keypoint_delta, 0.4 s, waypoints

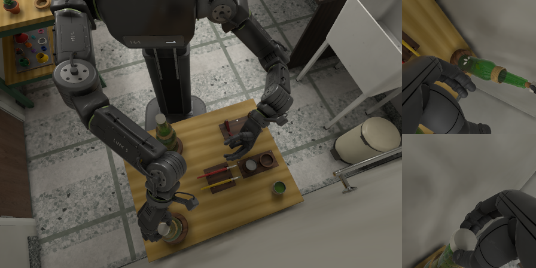R -83 658 -10, 23 94 -24, -71 -1 -70, 24, tips 11 21 104, 19 58 105, 6 59 105, -9 36 47, -18 35 43. L 94 647 204, -89 -10 -44, -14 -88 46, 44, tips 12 -11 105, 20 -67 106, 5 -68 105, -8 -34 55, -18 -33 50. Base. Camera 998, 2 93 36, 100 -2 0

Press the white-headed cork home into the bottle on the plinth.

R499516500490500490511500511t504532486i498481493m498483493r500500500l500500500 L500500500499496502500504498t500500500i500500500m500500500r500500499l500500499 B500500500
